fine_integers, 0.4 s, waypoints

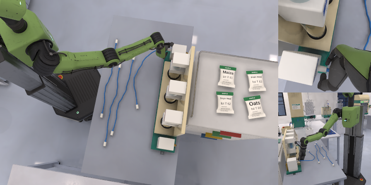R 717 -253 105, 71 22 -67, -53 -46 -72, 15, tips 17 26 107, 17 68 107, 6 44 73, -10 40 65. Base. Camera 262 -705 1533, 10 20 -97, 87 -49 -1
71738,-25251,10461,-21453,11502,-7582,1523,1733,2556,10685,1721,6770,10724,629,4388,7280,-997,4049,6500,0,0,0

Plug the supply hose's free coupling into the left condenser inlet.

66584,-26084,12019,-22011,11399,-7475,1457,1731,2568,10685,1719,6717,10728,629,4386,7327,-997,4049,6600,-4,0,1
